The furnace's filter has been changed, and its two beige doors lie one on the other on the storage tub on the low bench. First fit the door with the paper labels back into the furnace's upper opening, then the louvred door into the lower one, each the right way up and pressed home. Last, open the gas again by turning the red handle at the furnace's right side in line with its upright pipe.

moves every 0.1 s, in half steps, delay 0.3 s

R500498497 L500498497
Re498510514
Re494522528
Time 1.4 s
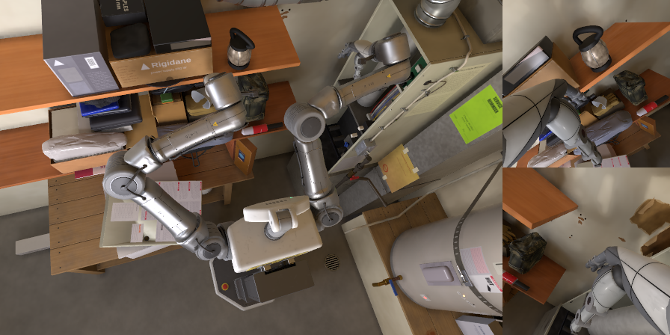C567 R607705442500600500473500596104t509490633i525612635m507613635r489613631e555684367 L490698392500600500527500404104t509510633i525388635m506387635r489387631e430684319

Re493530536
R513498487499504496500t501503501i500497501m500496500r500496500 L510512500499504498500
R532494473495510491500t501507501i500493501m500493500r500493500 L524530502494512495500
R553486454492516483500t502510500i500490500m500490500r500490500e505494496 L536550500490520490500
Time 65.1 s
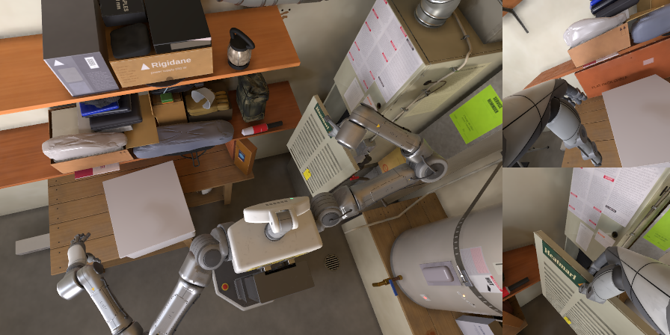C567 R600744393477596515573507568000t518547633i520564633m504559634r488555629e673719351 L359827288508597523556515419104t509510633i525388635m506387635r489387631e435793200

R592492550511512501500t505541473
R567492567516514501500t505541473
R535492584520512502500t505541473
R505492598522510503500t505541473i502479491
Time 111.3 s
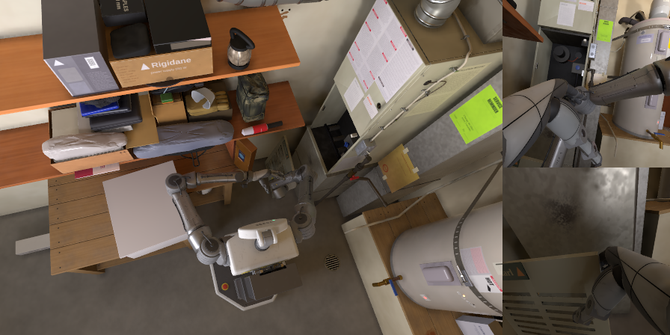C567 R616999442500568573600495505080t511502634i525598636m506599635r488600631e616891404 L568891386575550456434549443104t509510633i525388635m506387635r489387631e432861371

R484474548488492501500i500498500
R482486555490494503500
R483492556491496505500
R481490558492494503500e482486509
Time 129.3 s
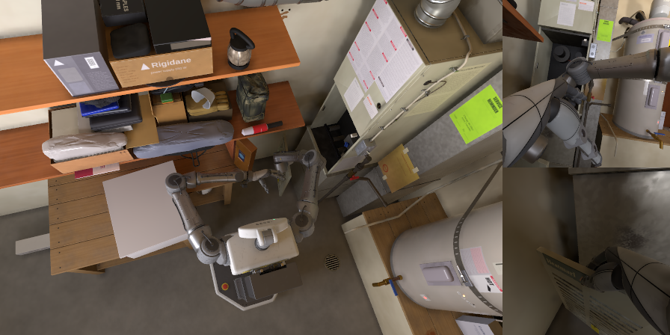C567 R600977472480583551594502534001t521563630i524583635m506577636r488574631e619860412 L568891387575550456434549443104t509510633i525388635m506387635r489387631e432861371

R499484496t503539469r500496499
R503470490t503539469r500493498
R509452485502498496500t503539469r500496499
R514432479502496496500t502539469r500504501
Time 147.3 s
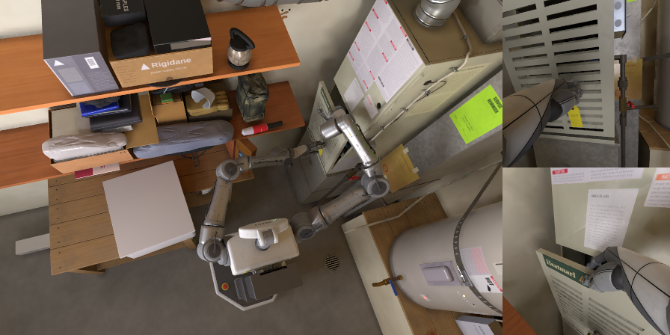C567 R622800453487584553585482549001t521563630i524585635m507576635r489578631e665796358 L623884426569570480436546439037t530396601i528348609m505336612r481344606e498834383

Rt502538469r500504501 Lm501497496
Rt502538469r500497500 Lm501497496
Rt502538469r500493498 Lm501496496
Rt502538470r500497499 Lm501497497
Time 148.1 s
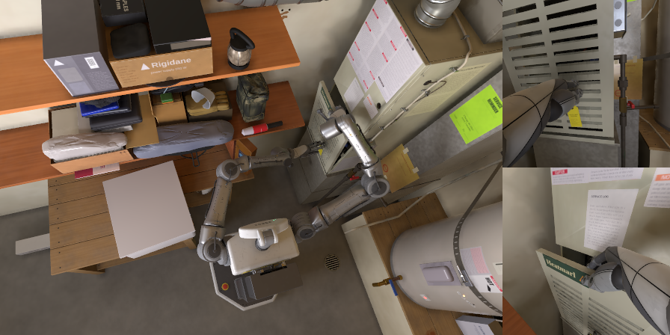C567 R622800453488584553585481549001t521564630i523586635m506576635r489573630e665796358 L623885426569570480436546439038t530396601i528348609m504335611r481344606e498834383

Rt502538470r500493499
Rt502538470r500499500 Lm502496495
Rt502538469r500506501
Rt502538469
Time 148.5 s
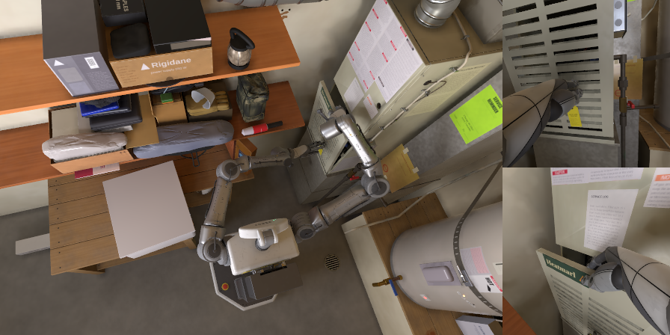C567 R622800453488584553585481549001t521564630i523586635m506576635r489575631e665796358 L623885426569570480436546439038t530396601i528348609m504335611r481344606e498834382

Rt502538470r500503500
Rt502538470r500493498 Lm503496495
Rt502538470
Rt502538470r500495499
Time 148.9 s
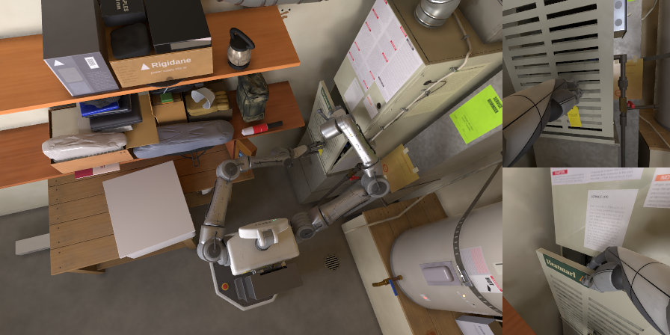C567 R622800453488584553585481549001t521564630i523586635m506576635r488578631e665796358 L623885426569570480436546439038t530396601i528348609m504334610r481344606e498834383

Rt502538469r500506502 Lm503496494
Rt502538469
R497492492t502538470r500504501 L504496495m503497495
R497496492t502538470r500497499 L502500493m503497496
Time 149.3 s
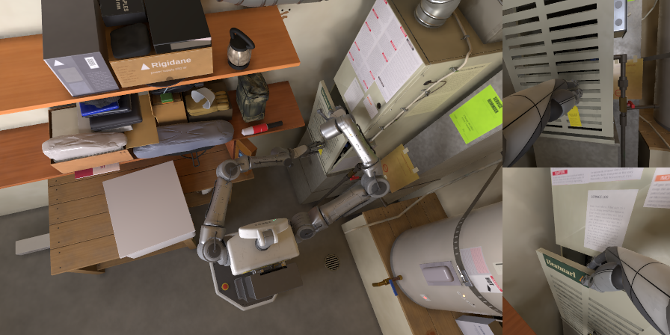C567 R622800453488584554585481549001t521564630i523586635m506576635r488573630e665796358 L623885426569570480436546439038t530396601i528348609m504334610r481344606e498834382

R497500492t502538470r500494498 L502504493m503496495
R497502492t502538470 L502504493
R497502492t502538470r500501500 L502504493m504496495
R497502492t502538469r500505501 L502504493m504496496
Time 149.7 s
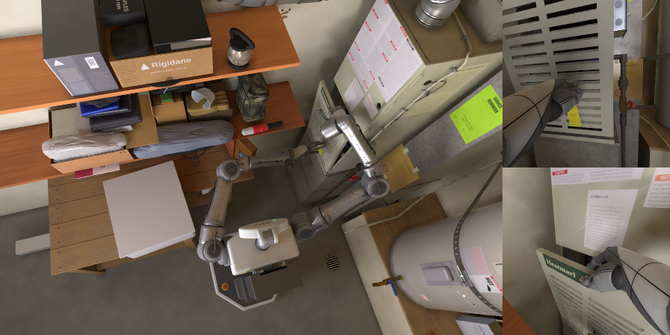C567 R622800452488584554585481549001t521564630i523586635m506576635r488577631e666796358 L623885426569570480436546439038t530396601i528348609m504334609r481344606e498834382

R497504492t502538470r500502501 L502504493
R497504492t502538470r500497500 Lm504498498
R497502492t502538470r500494499
Rt502538470r500501500
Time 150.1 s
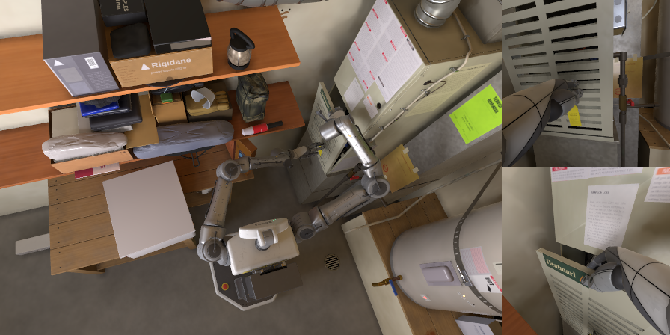C567 R622802452488584554585481549001t521564630i523586635m506576635r488576631e666797358 L623887426569570480436546439039t530396601i528348609m504333608r481344606e498836383

Rt502538470r500505501
Rt502538470r500504501
Rt502538470r500499500
Rt502538470r500495499
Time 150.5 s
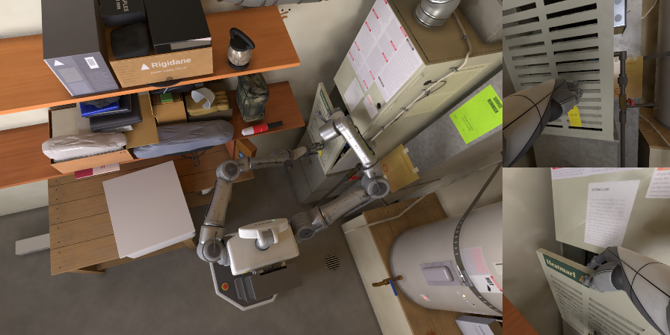C567 R622803452488583554585481549001t521564630i523586635m506576635r488574631e667798358 L623888426569570480436546438038t530396601i528348609m505335610r481344606e499836383

Rt502538470r500497499
Rt502538470r500503500 L504494495
Rt502538470
Rt502538470r500501500
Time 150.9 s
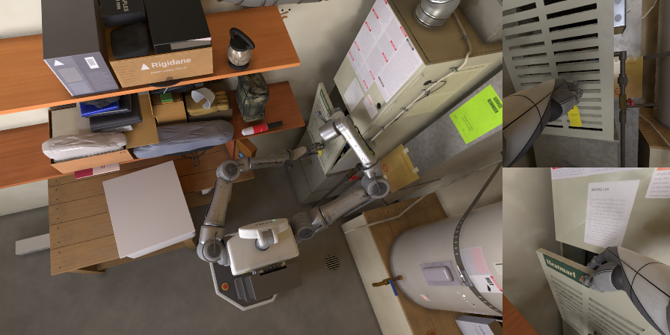C567 R622803452488583554585481549001t521564630i523586635m506576635r488575631e667798358 L623888426569570481436546438038t530396601i528348609m505335611r481344606e499836383

Rt501538470r500494499 Lm503496495
Rt501538470
Rt501538470r500499500
Rt502538470r500506501
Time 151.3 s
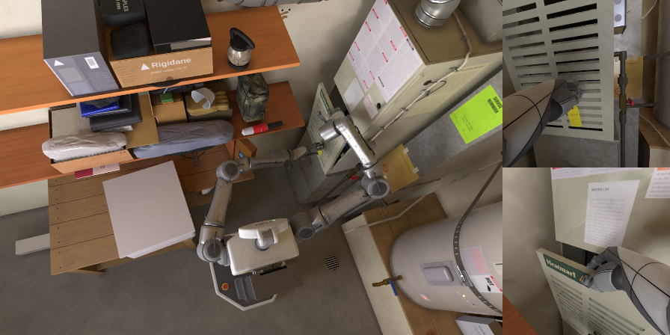C567 R622803452488583554585481549001t521564630i523586635m506576635r488577631e667798358 L623888426569570481436546438038t530396601i528348609m505335611r481344606e499836383

Rt502538470
Rt501538470r500501500
Rt501538470r500493499
Rt501538470
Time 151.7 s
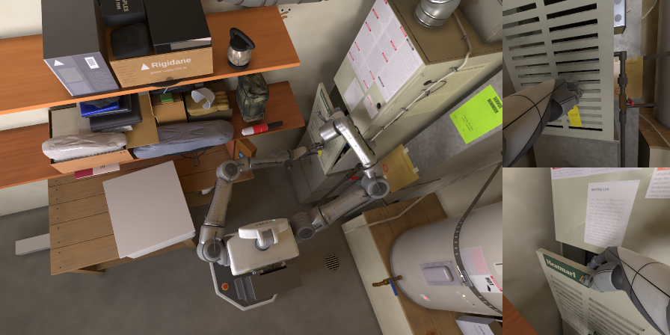C567 R622803452488583554585481549001t521564630i523586635m506576635r488574631e667798358 L623888426569570481436546438038t530396601i528348609m505335611r481344606e499836383

Rt501538470r500499500 Lm504496494
Rt502538470r500506501
Rt502538470
Rt501538470r500502500 Lm504497497
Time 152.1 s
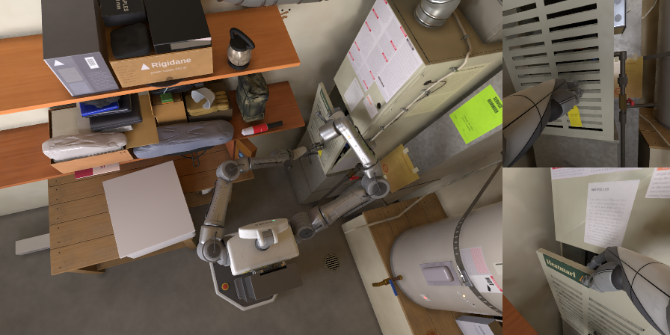C567 R622803452488583554585481549001t521564630i523586635m506576635r488573631e667798358 L623888426569570481436546438038t530396601i528348609m505335611r481344606e499836383

Rt501538470r500493498
R499490493502500496500t501538470
Rt501538470r500497500 Lm503496495
Rt502538470r500506502 Lm503496495
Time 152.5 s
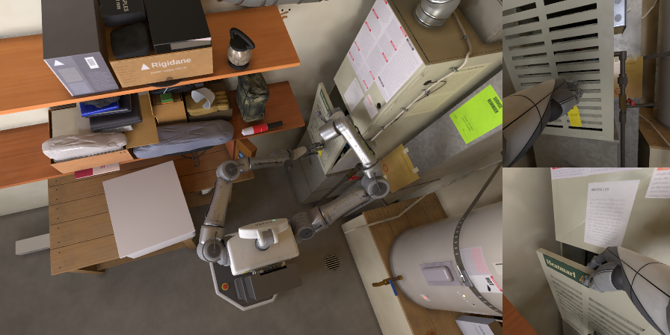C567 R622803452488583554585481549001t521564630i523586635m506576635r488578631e667798358 L623888426569570480436546438038t530396601i528348609m505335610r481344606e499836383

Rt501538470i501476496
Rt501538470r500503500
R498488494502500496500t501538470r500497499
Rt501538470i500477496r500494498
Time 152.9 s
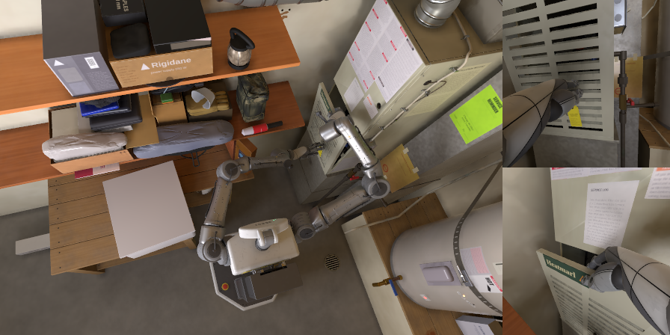C567 R623803452488583554585480549001t521564630i523586635m506576635r488575631e667798358 L623888426569570481436546438038t530396601i528348609m505334610r481344606e499836383

Rt501538470
R495490491t501538470r500501500
Rt501538470r500505502 Lm502497496
R495498494500500500500t500527483i501485499m500487495r500503501
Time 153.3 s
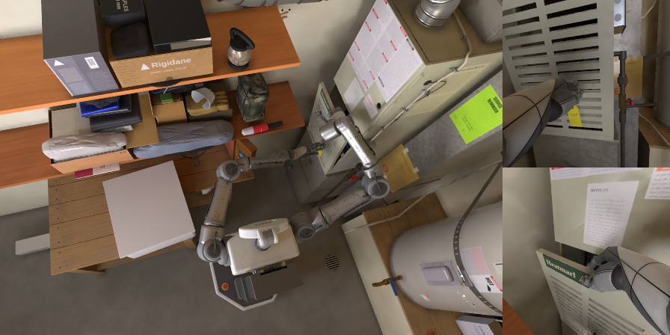C567 R623803452488583554585480549001t521564630i523586635m506576635r488575631e667798358 L623888426569570480436546439038t530396601i528348609m505334610r481344606e499836383

Rt500507497i500496500m500497499r500498499
Rt500499500i500500501m500501500
Ri499500500r500498499
Rt500500499i500499500r500501500
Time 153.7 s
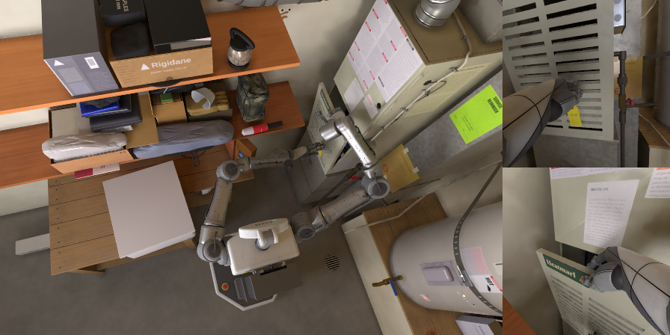C567 R622803452487583554585482549002t521563630i523587635m506576635r488577631e667798358 L623888426569570480436546439038t530396601i528348609m504335610r481344606e499836383

Rt500500499i500499500m500500499
Rt500497500i501502500m500503500r500504500
Rt497484502i502506500m500508500r500508501
Rt495473502i502510499m500510500r500511501
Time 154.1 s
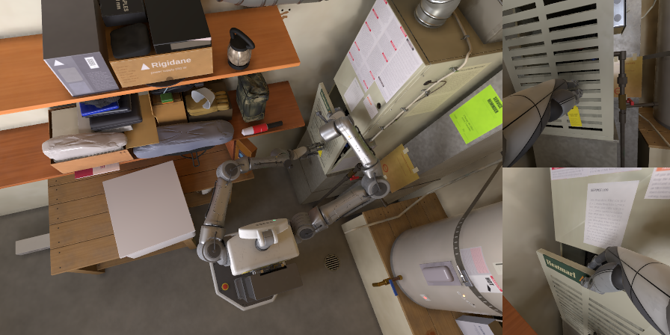C567 R622803452488583554585481549006t521561631i522589636m506578635r488574630e667798358 L623888426569570480436546439038t530396601i528348609m504334610r481344606e499836383

Rt495472503i502511499m501508500r500510501
Rt496477502i502508499m501503500r500505500 Lm503497496
Rt497485501i501501500 Lm503497497
Ri500496500m500498500r500499500
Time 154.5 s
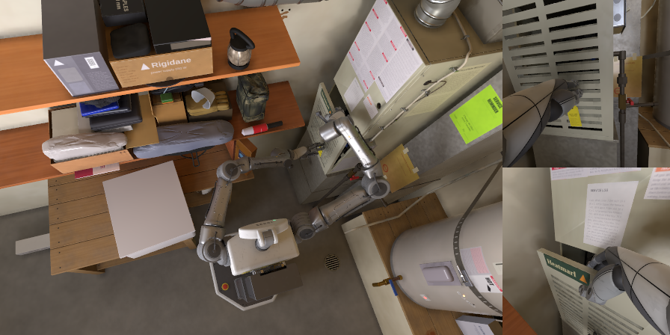C567 R622803452488583554585480549035t517541632i524598635m506587635r488585631e667798358 L623888425568570480435546439038t530396601i528348609m504334609r481344606e499836383

Ri499495501m500497500r500498500 Lm502499499
Ri499496501m500497500r500497500 Lm502498497
Ri500497501m500497500r500497500
Ri500497500m500497500r500497500 Lm502498497
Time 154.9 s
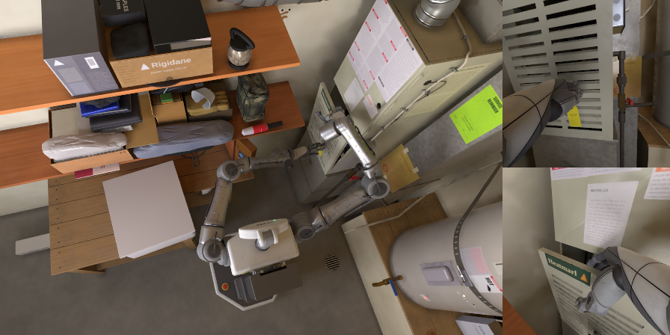C567 R622803452488583554585480549056t514522634i525601635m507588635r488587631e667798358 L623888425568570480435546439039t530396601i528348609m506332608r481344606e499837383

Ri500497500r500497500 Lm502499499
Rm500498500r500497500 Lm501500500
Rm500497500 Lm501499499
Lm501500500
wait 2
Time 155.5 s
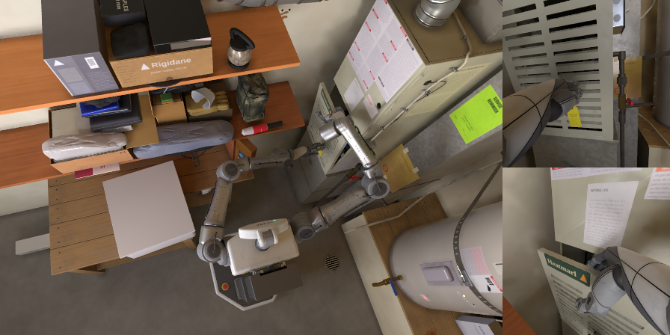C567 R622803452488583554585480549052t514522634i525598635m507583635r488582631e667798358 L623888425568570480435546439039t530396601i528348609m506333609r481344606e499836383

Rm500498500 Lm501500499
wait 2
Ri499500500
Ri500501500 Lm500501500
Rm500498500 Lm500501501
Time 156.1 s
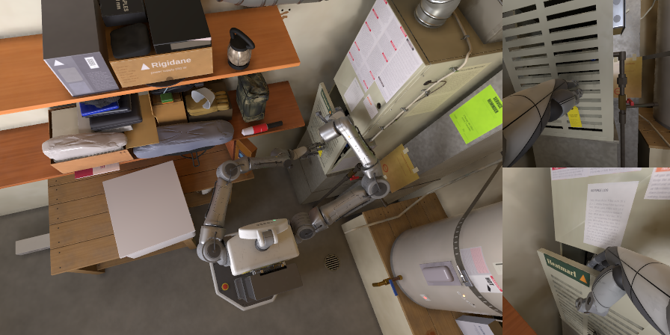C567 R622803452488583554585480549051t514522634i525597635m507581635r488581631e667798358 L623888426569570480436546439039t530396601i528348609m505333609r481344606e499836383

Lm500499500
Ri500499500 Lm500498499
Lm500501501
hold
Lm501502501
Rm499498499 Lm501501502
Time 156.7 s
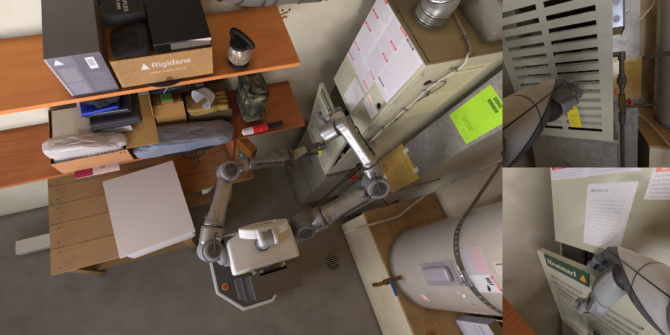C567 R622803452488583554585480549051t514522634i525598635m507581636r488581631e667798358 L623888425569570480435546439039t530396601i528348609m505333609r481344606e499837383

Lm501502502
Lm501502503
Rm500498499 Lm500502502
Ri500499500
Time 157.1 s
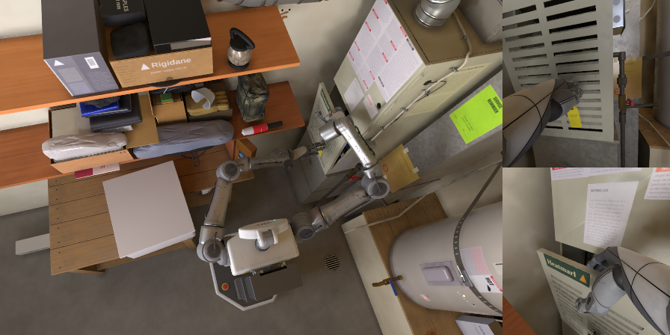C567 R622803452488583554585480549051t514522634i525597635m506581635r488581631e667798358 L623887426569570481436547439038t530396601i528348609m505334609r481344606e499837383

hold
Rm501499500
hold
hold
Lm501502503
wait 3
Lm501501502
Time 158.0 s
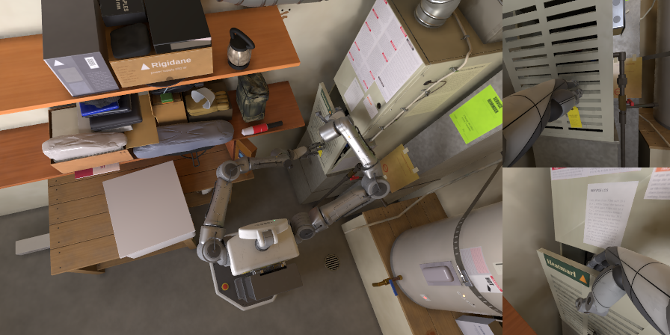C567 R622803452488583554585480549050t514522634i525596635m507581635r488581631e667798358 L623887426569570481436547439038t530396601i528348609m505334610r481344606e499837383

hold
Lm500502502
Lm500504504
R499502498500500503500m499499500 Lm500503503
R497506500 Lm500501501
R499504498498502501500i500499500 Lm501501501
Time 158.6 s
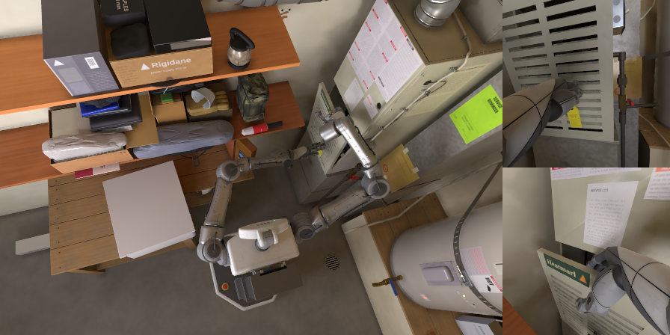C567 R622803452488583554585480549050t514522634i525596635m507581635r488581631e667798358 L623887426569570481436547439038t530396601i528348609m505334610r481344606e499837383

R500500497
R503496498500502500500i500499500
R506496498503504500500i500499500
R506496498i500498500m501498500
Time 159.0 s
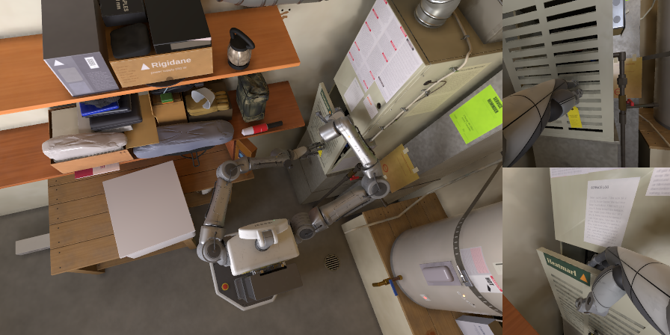C567 R622804452487584554586482549050t514522634i525596635m506581635r488581631e667798358 L623887426569570481436547439038t530396601i528348609m504334610r481344606e499837383

R506496498500504500500i500498500m501500500
R504494499500504500500i500497500
R503494498502504499500i500497500m500501500
R505494496502504499500i500497500
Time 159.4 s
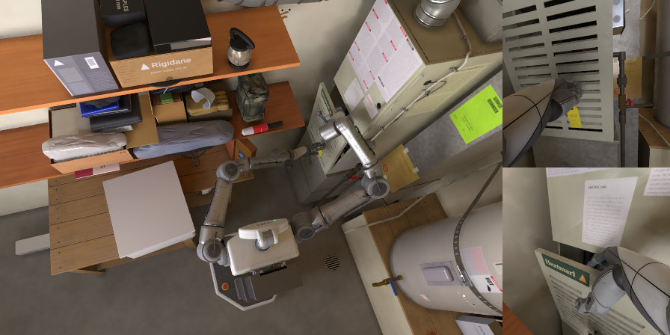C567 R623804452488583554586482547049t514522634i525595635m506580635r488581631e667798358 L623887426569570480435546439038t530396601i528348609m505334610r481344606e499837383

R506496498502504499500i500497500
R506496498502504499500i500497500 Lm501502502
R504496499500504500500i500497500
R504494499500504500500
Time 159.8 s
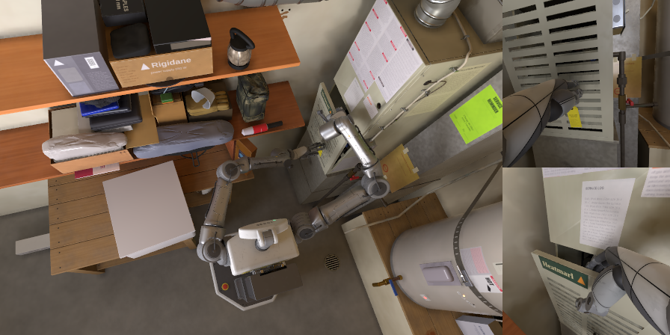C567 R625803452490583555588481544048t514522634i525591635m507580635r488581631e666798358 L623887426569570480435546439038t530396601i528348609m505334610r481344606e499837383

R504494499i500498500
R503496498503504500500i500497500
R503496498i500497500
Ri500497500
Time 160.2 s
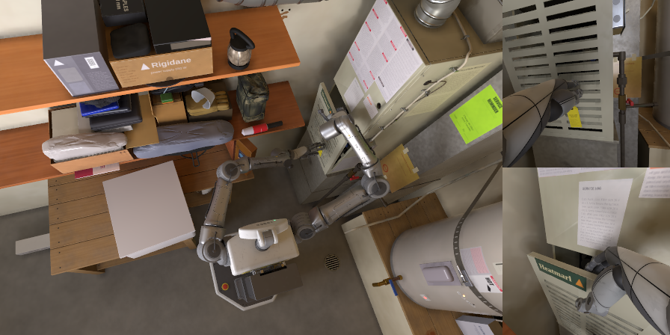C567 R626803453492583555589481542046t514522634i524588635m507580635r488581631e666797358 L623887426569570480435546439038t530396601i528348609m505335610r481344606e499837383

Ri500497500 Lm501501501
R499498496i500497500
Ri500497500
hold
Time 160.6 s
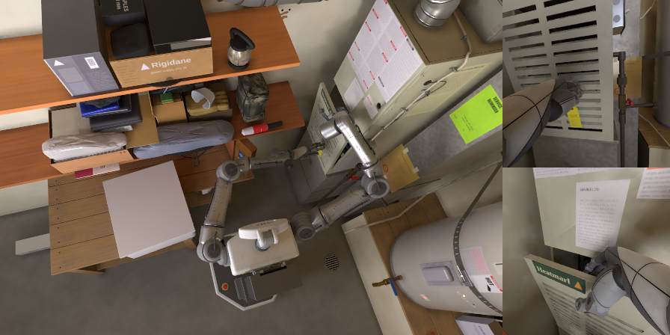C567 R627802453493582557590481540044t514522634i524585635m507580635r488581631e666797358 L623887426569570480435546439038t530396601i528348609m505335610r481344606e499837383

hold
R499498498
R499500498
hold
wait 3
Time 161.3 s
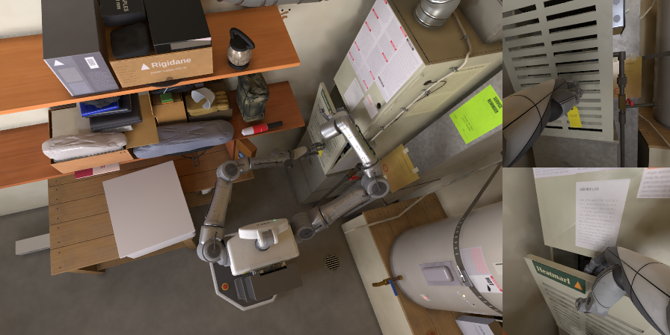C567 R627802453493582557590481540042t514522634i524580635m507580635r488581631e666797358 L623887426568570480435546439038t530396601i528348609m505335610r481344606e499837383

hold
hold
hold
Lm500500501
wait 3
Lm501504504
hold
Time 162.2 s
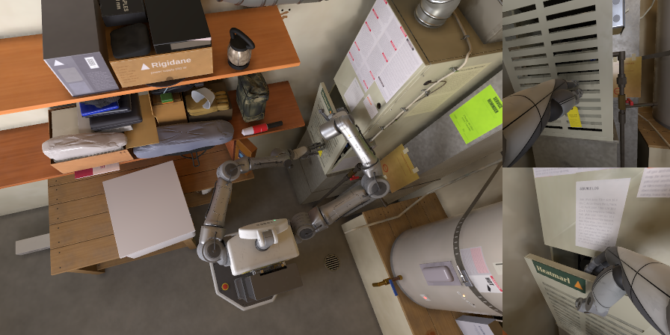C567 R627803453493582557590481540042t514522634i524580635m507580635r488581631e666797358 L624887425568570480435546439038t530396601i528348609m504334611r481344606e499837383

Lm501503502
Lm501499498
Lm501497496
Lm501498497
hold
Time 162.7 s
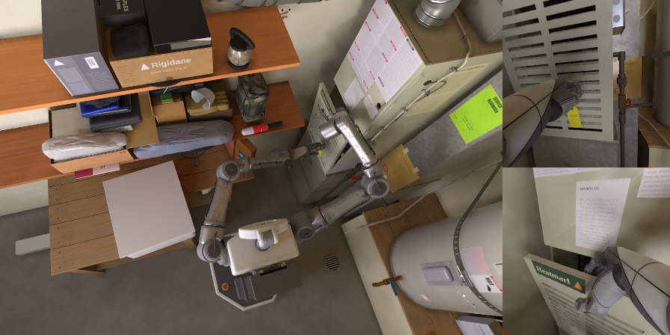C567 R627803453493582557590481540042t514522634i524580635m507580635r488581631e666797358 L623887426568570480435546439037t530396601i528348609m505337613r481344606e499837383

Lm501498497
Lm501497498
Lm501497497
Lm501498498
Lm501498498
hold
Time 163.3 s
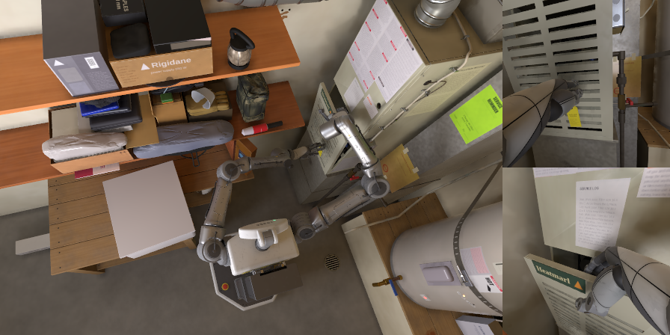C567 R627803453493582557590481540042t514522634i524580635m507580635r488581631e666797358 L624888425568570480435546439038t530396601i528348609m505335611r481344606e499837383

hold
R503488498 Lm501498497
R506476498 Lm501497496
R500464497
R495454496
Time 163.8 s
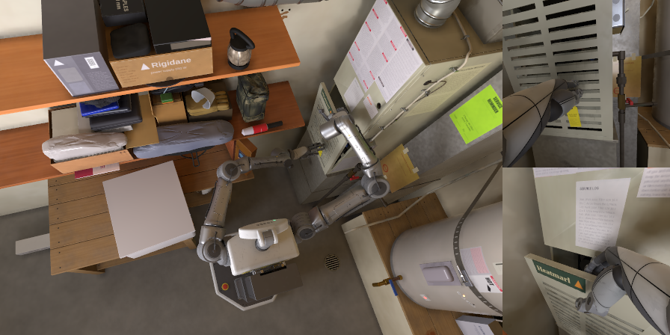C567 R627803453493582557590481540042t514522634i524580635m507580635r488581631e666797358 L624888425568570480435546439038t530396601i528348609m505335611r481344606e499837383

R491448495
R489446493
R482450486
R477462480
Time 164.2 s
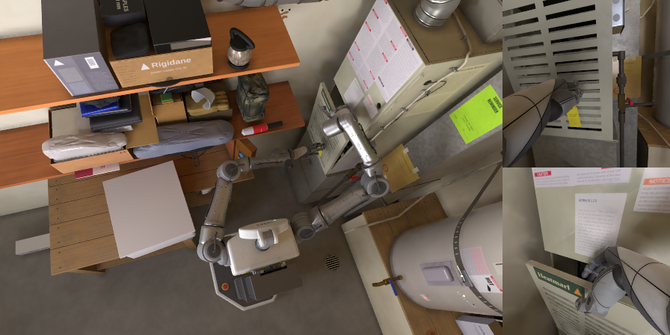C567 R628796453493582556590481540042t514522634i524580635m507580635r488581631e665795359 L624888425568570480435546439038t530396601i528348609m505334610r481344606e499837383

R482478484
Le498514501
Re496494498
R499498498
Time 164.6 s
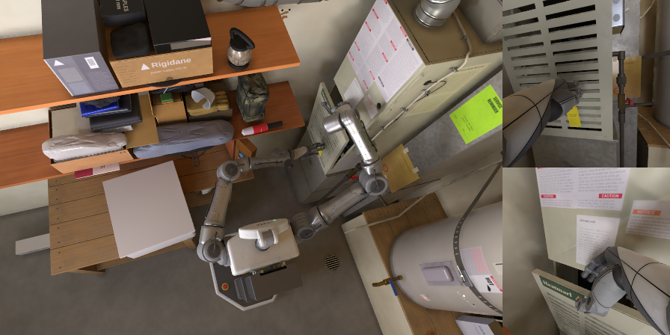C567 R625786451493582556590481540042t514522634i524580635m507580635r488581631e661791360 L624888425568570480435546439038t530396601i528348609m505334610r481344606e499837383

Lm500499499
hold
R492498493 L500496497
R478494482 L507496499
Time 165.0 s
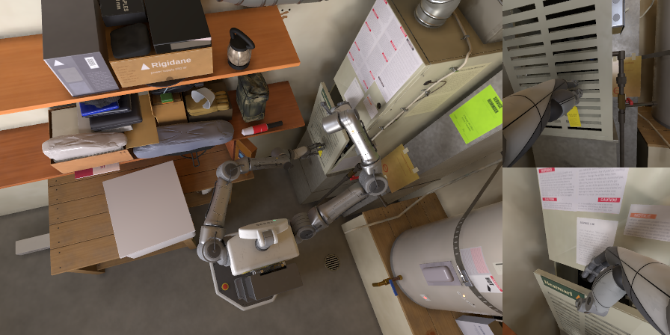C567 R624785451493582557590481540042t514522634i524580635m507580635r488581631e660790359 L624888425568571480435545440039t530396601i528348609m505334609r481344606e499837383

R467490470 L513496500m500499499e510524500
R465490469 L514496499e508530501
R472492477 L514496499e508542504
R485494487 L516498501m501499498e507548502
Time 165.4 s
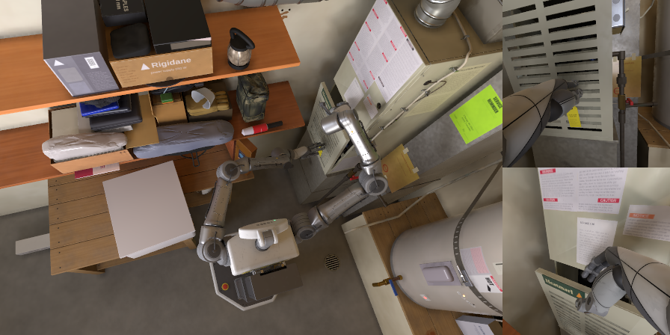C567 R623785450493582557590481540042t514522634i524580635m507580635r488581631e660789359 L624888426568570480435546440038t530396601i528348609m505334610r481344606e499837383

L517498502e510548500
R499498496 L516498501m501500500e513542497
L513496500e516538498
L510496497m499501502e513534497
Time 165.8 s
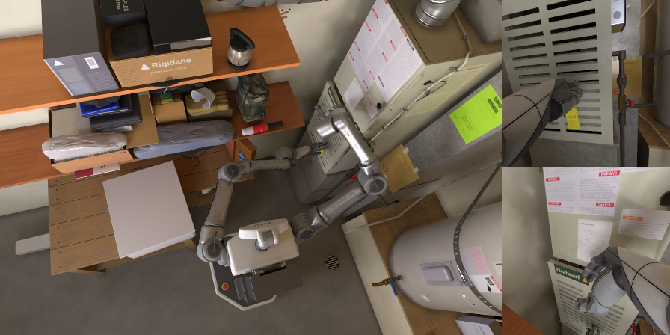C567 R617784445493582557590480539042t514522634i524580635m507580635r488581631e658787359 L627887427568571479434545440039t530396601i528348609m505333609r481344606e501843383

R499498498 L514498495m498500500
L518500494
L519500492
L523502490m497497496
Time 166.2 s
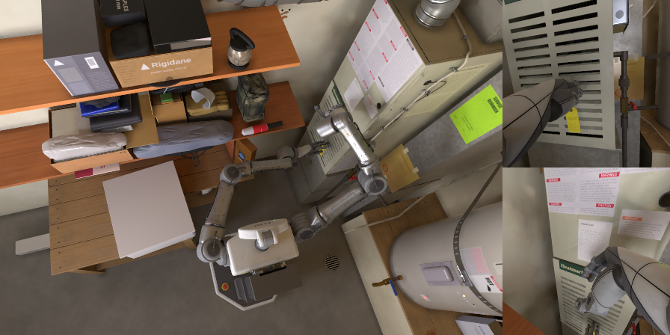C567 R616784445493582557590480540042t514522634i524580635m507580635r488581631e658787359 L630887428569570481436547439037t530396601i528348609m506336612r481344606e503849382

L525502486m495495494
Lm495493492
L523502484m494491491
Lm493493493
